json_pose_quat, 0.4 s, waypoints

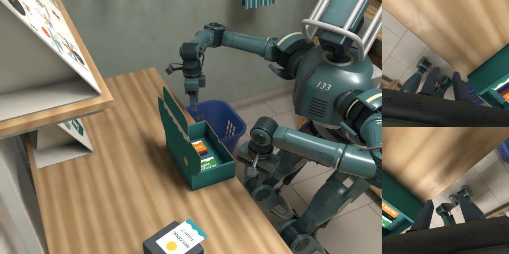R 455 -216 937, 0 11 -99, -49 -87 -9, 51. L 445 195 930, 0 -11 -99, 52 -85 9, 31. Base. Camera 946 902 1840, -30 -71 -64, -92 40 -2
{"right": {"position": [0.455, -0.216, 0.937], "rotation": [0.053, -0.967, 0.251, 0.016], "gripper": 0.051}, "left": {"position": [0.445, 0.195, 0.930], "rotation": [0.052, 0.962, 0.269, -0.015], "gripper": 0.031}, "base": [0.000, 0.000, 0.000]}

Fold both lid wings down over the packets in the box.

{"right": {"position": [0.536, -0.217, 0.983], "rotation": [0.120, -0.833, 0.527, 0.116], "gripper": 0.029}, "left": {"position": [0.513, 0.195, 0.966], "rotation": [0.134, 0.785, 0.594, -0.113]}}
